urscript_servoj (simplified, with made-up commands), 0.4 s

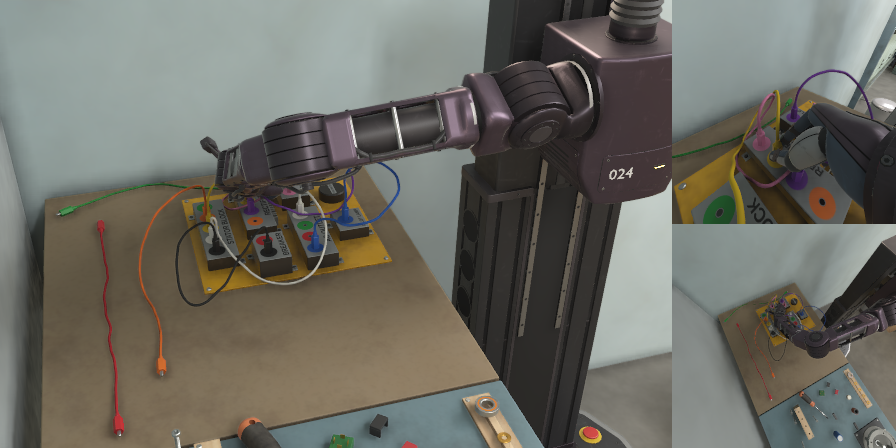R joints 155 93 58 83 19 28 -40, -326 -476 45, -57 -23 -79, -40 92 2, 0, tips 15 30 105, 14 47 106, 6 38 53, -8 36 47, -19 35 42. Torso joints 640. Base. Camera 978 -711 829, -80 25 -55, 30 95 -1
servoj([2.7001, 1.6247, 1.0091, 1.4408, 0.3396, 0.4844, -0.6936])
rq_move(254)
set_thumb([0.015, 0.030, 0.105])
set_index([0.014, 0.047, 0.106])
set_middle([0.006, 0.038, 0.053])
set_ring([-0.008, 0.036, 0.047])
set_little([-0.019, 0.035, 0.042])
set_torso([0.640])
set_base([0.000, 0.000, 0.0000])

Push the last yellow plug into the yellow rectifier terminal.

servoj([2.7049, 1.6130, 1.0454, 1.5491, 0.3556, 0.2438, -0.8330])
rq_move(255)
set_thumb([0.018, 0.065, 0.085])
set_index([0.022, 0.011, 0.083])
set_ring([-0.008, 0.036, 0.048])
set_base([0.000, 0.000, 0.0003])
